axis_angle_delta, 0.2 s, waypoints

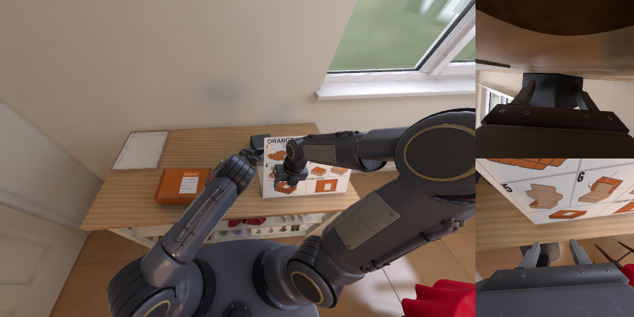R 348 -236 151, 0 0 -100, -8 -100 0, 60. L 649 -188 30, 71 -59 -38, 64 77 0, 77. Base. Head -6 51. Camera 48 -9 729, 63 -7 -78, -11 -99 0

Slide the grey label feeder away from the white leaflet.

right position: 0.0 0.0 0.0
left position: 2.8 -3.2 0.2; rotation: -0.20 -0.66 0.72 0.6; gripper: 7.5
base: 0.0 0.0 0.0
